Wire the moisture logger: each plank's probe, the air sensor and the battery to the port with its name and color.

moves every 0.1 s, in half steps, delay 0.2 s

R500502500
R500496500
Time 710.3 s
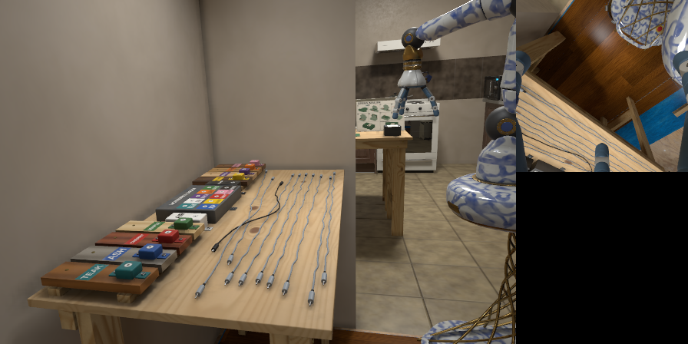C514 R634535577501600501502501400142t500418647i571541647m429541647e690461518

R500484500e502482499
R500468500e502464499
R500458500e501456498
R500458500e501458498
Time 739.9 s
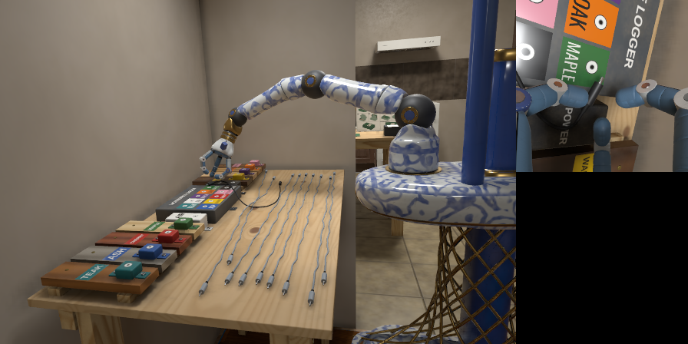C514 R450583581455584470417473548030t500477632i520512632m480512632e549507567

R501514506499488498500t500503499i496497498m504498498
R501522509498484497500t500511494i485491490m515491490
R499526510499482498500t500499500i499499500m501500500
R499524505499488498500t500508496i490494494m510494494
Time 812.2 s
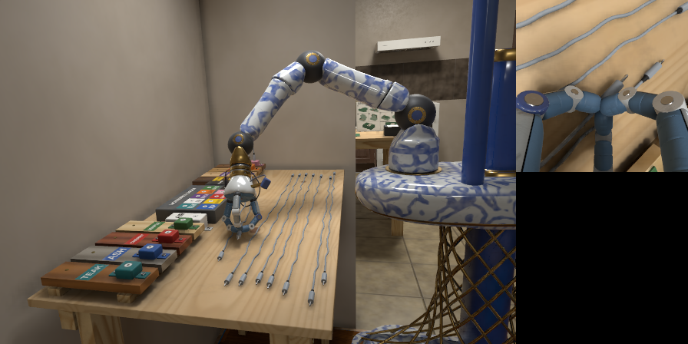C514 R482595473495584446408475470001t500491634i506503631m492507634e541493536

R500494500
hold
hold
R497484511
R494464525
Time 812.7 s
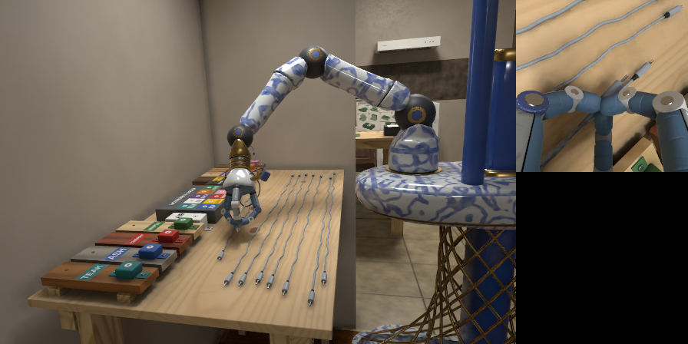C514 R481590473495584445408475470001t500491634i506503631m492507634e542490536

R491446543
R483436557
R470442574
R460456585502498499500t500506496i496498498m507494494
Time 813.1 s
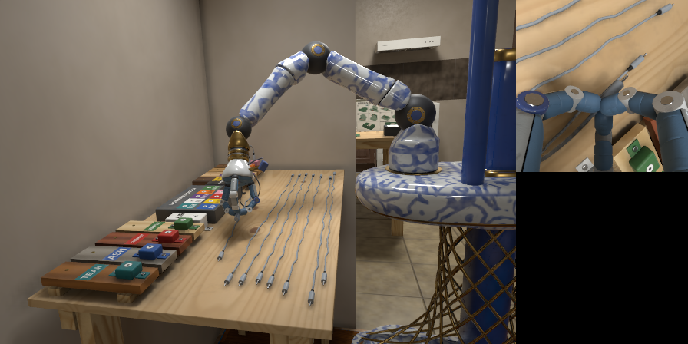C514 R480583478495584446408475470001t500491634i506503631m492507634e545486538

R460468585510494501500i496498497
R467476578519492505500i495498497
R477480567528488509500
R485482560536484509500
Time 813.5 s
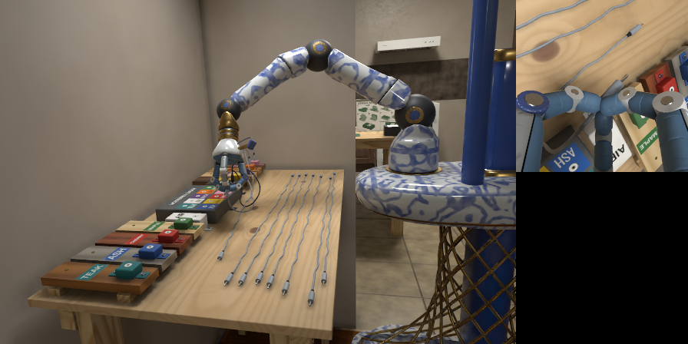C514 R473572496496585448409476467001t500491634i506503631m492507634e547485542

R491484555540484509500
R493484551543484509500
R495484550547482512500
R498486548548480511500
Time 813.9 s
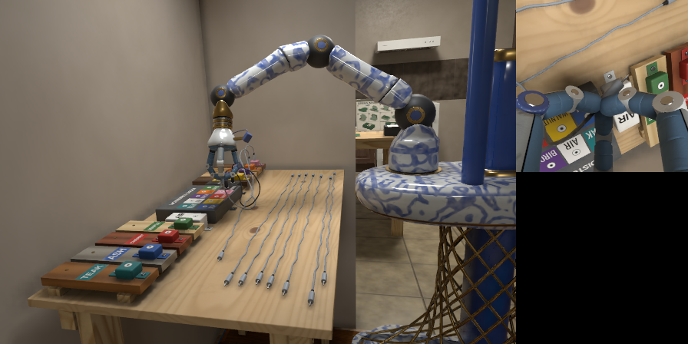C514 R469568510495595470414480453001t500491634i505503631m492507634e548482538

R500486547548480511500
R500486547548480511500
R500486547549480513500
R502488546549480512500
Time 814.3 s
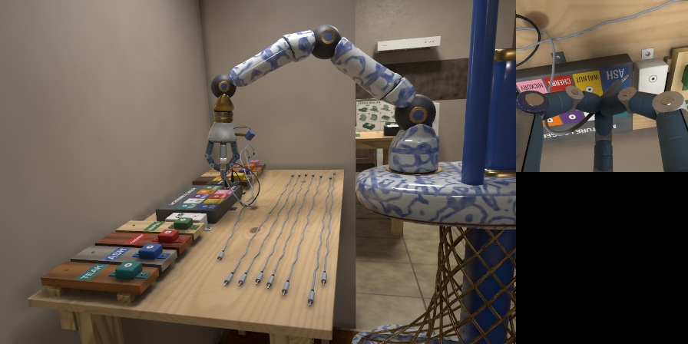C514 R468564522489599502423493436001t500491634i505503631m492507634e551476530

R502488546548482511500
R500488547548482511500
R499494545546482510500
R499500545541482510500
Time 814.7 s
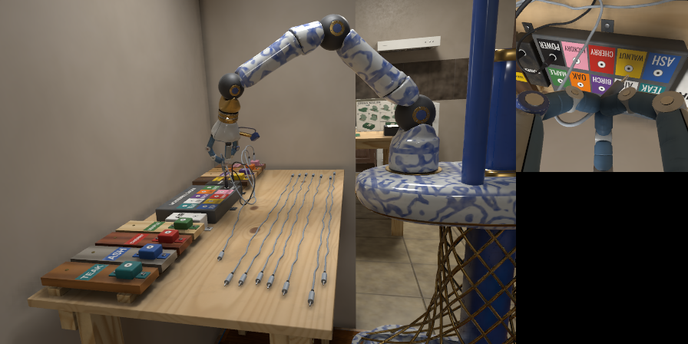C514 R467560534478591534433511426001t500491634i505503631m492507634e555471521

R496508544538484510500
R494518541533486508500
R491536536522490506500
R487552533514494503500
